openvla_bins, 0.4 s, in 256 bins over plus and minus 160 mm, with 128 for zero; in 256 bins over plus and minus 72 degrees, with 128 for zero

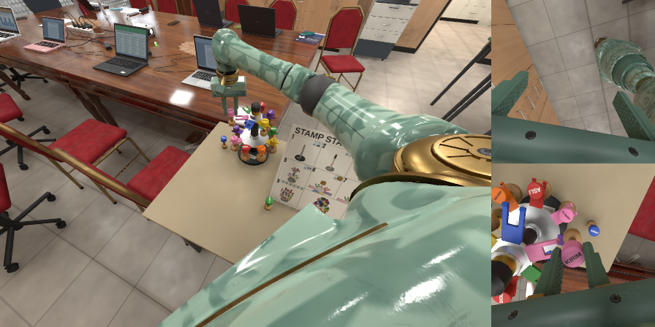R -55 -194 649, 0 60 80, -100 4 -3, 26. L -476 285 -81, 0 61 79, 80 -47 36, 110. Base. Head -37 53. Camera 1422, 0 -61 -80

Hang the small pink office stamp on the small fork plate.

137 129 130 128 128 128 38 128 128 128 128 128 128 255 128 128 128 128 128
